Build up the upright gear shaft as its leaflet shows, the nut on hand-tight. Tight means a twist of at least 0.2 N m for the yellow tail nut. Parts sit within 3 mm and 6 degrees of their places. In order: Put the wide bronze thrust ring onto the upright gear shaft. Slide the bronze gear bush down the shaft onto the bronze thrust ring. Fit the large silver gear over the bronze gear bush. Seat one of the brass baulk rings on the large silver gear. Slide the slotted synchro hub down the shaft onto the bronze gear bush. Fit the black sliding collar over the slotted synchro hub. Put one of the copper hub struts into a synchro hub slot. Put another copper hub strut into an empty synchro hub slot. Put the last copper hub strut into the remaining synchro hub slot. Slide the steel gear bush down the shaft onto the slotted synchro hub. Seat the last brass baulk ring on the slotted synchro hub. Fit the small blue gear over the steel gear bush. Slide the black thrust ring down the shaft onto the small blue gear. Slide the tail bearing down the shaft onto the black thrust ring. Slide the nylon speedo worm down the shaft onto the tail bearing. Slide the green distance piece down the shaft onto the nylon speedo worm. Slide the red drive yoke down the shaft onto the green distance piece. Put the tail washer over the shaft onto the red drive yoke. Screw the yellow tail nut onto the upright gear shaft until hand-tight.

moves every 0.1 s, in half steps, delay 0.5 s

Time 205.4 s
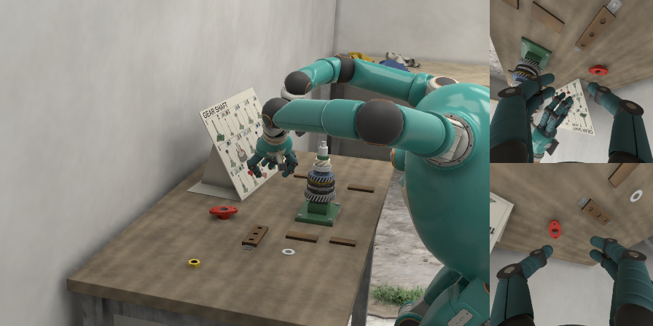C519 R516656691461588474536489407057t500463645i512536647m488537647e579602769 L522647653499581559402512482049t500534645i512467646m488467646e570589561

R481552499499508504500
R494530500
hold
hold
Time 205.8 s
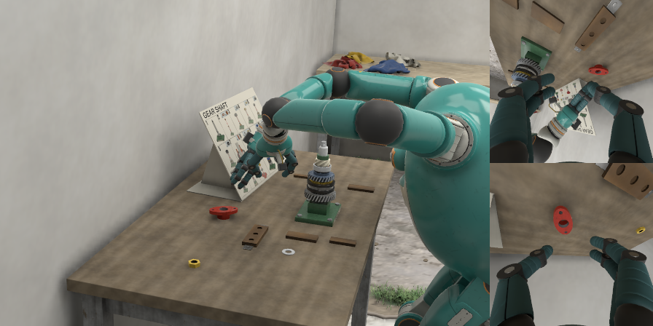C519 R499671691448583480516487402057t500463645i512536647m488537647e574611760 L522647653499581559402512482049t500534645i512467646m488467646e570588561

hold
R500520500m500499500
R498538501502498499500i500499500
R498544501t500504499i500497499m500497499
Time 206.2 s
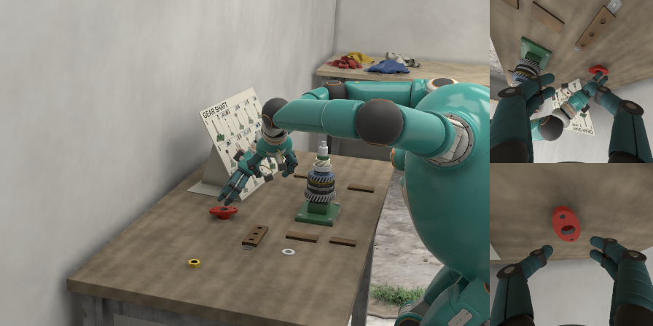C519 R492682691444581484508486401057t500463645i512536647m488537647e573619755 L522647653499581559402512482049t500534645i512467646m488467646e570589561

R498536501t500502500i500498500m500498500
R500522500t500505499i500496499m500496499
Rt500500501i500500501m500499500
hold
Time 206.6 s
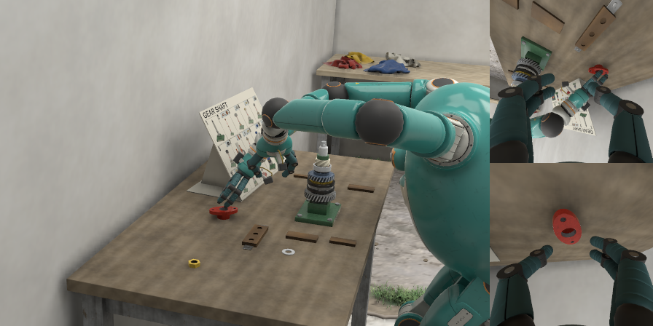C519 R492685691444581484508486401057t500463645i512536647m488536647e573620755 L522647653499581559402512482049t500534645i512467646m488467646e570588561

Rt500503500i500497500m500496500
Rt500507500i500493500m500494500
Rt500504499i500496499m500497500
Rt500502500i500497500m500498500
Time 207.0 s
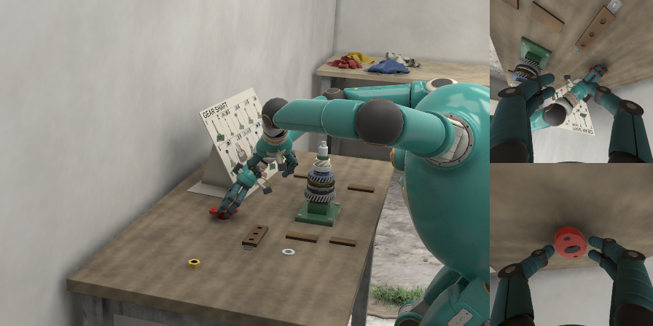C519 R492691691444581484509487401050t500466645i512533646m488533646e573625753 L522647653499581559402512482049t500534645i512467646m488467646e570589561

Rt500505500i500495500m500495500
Rt500504500
Rt500504500i500495500
Rt500503499i500497499m500499499
R500502500t500508498i500494498m500496499
Rt500513496i500490497m500493498
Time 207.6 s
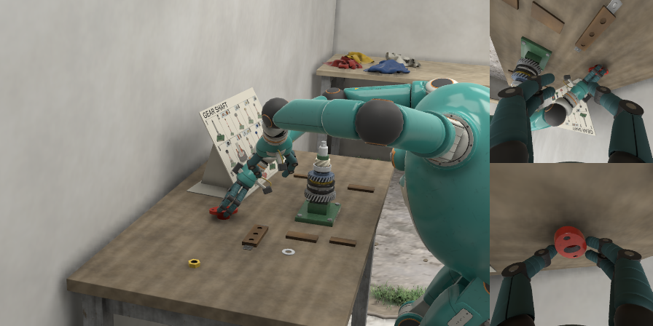C519 R492691691444581484509487401042t500470645i512529646m488529646e573625753 L522647653499581559402512482049t500534645i512467646m488467646e570589561

hold
Rt500513496i500488497m500491498
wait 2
R501480498
R504458499500496500500e499468511
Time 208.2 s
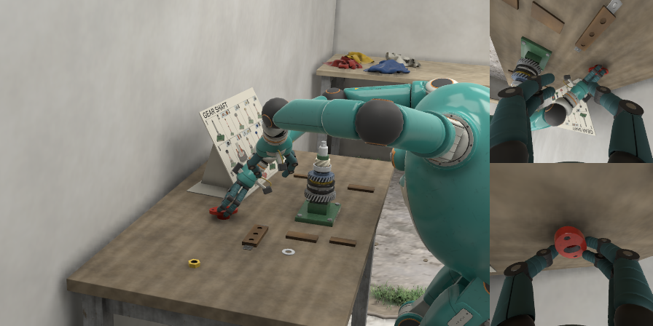C519 R492691691444581484509487401035t500474645i512527646m488524646e573625754 L522647653499581559402512482049t500534645i512467646m488467646e570589561

R516434504500488500500
R536422508500480500500
R553418511500470500500
R565422514500462500500
R569422515500460500500e533452569
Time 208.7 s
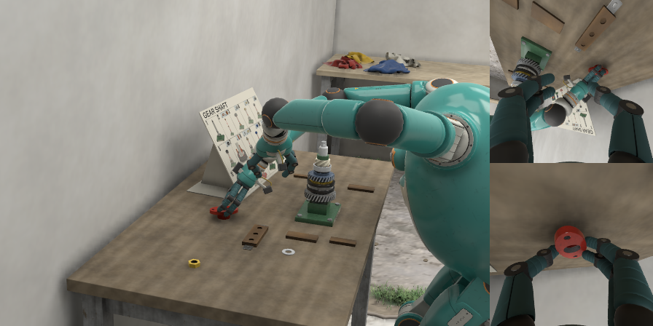C519 R493690691444582484509487401034t500474645i512526646m488524646e573624754 L522647653499581559402512482049t500534645i512467646m488467646e570589561

R569422513500460500500e536452562
R568422511500460500500e536460556
R569424513500458500500e537468552
R567420513500458500500e537470545
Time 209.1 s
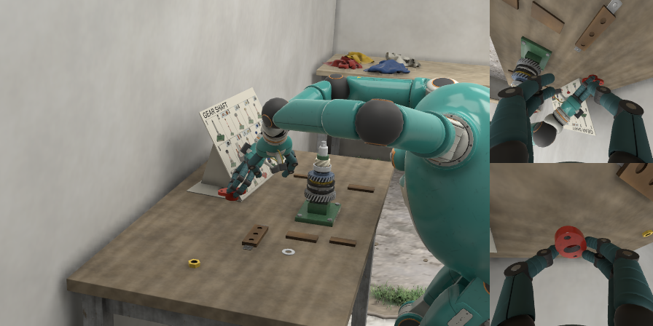C519 R500675692447581476523487404034t500474645i512526646m488524646e576614764 L522647653499581559402512482049t500534645i512467646m488467646e570589561

R569420513500458500500e535472540
R569424513500460500500e534478536
R569424513500460500500e533480532
R575428513498462501500e531478526
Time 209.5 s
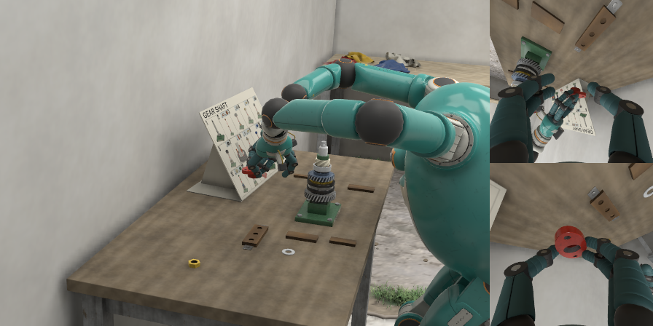C519 R515658694456581462551487415034t500474645i512526646m488524646e583605778 L522647653499581559402512482049t500534645i512467646m488467646e570589561

R583444512499466498500
R590466515499476498500
R593484516500486500500
R579500514500492500500
